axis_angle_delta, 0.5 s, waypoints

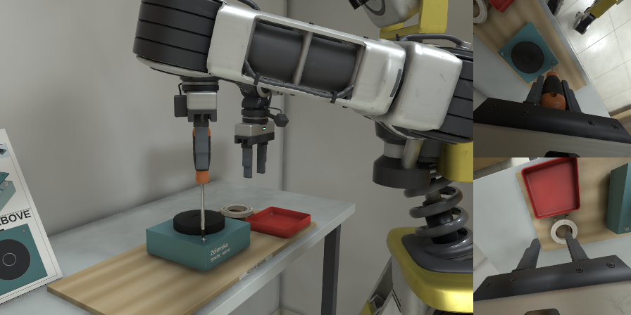R 308 -295 134, 0 0 -100, 46 89 0, 51. L 376 7 220, 0 0 -100, -26 97 0, 33. Base. Camera 220 721 368, 13 -97 -19, -99 -13 0

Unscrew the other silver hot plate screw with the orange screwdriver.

right position: 0.0 0.0 0.0
left position: -0.1 -0.1 0.0; rotation: 0.00 0.00 -1.00 66.0; gripper: 2.3
base: 0.0 0.0 0.0
